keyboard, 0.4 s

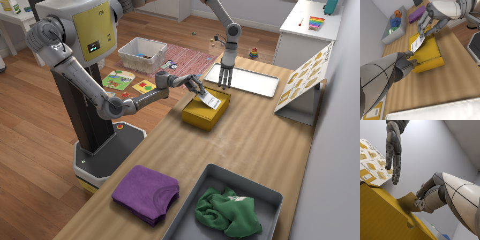R 107 753 1010, 70 45 -56, 45 -88 -14, 0, tips 17 43 133, 25 56 135, 7 54 135, -11 46 60. L 239 757 1161, 3 99 14, 22 -14 96, 39, tips 30 -105 101, 29 -155 105, 5 -165 111, -19 -156 106. Base. Camera 1633, 0 68 73, 100 0 0

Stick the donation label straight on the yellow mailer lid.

R> a3 f13 w2 L> a13 f15 s27 e2 x1
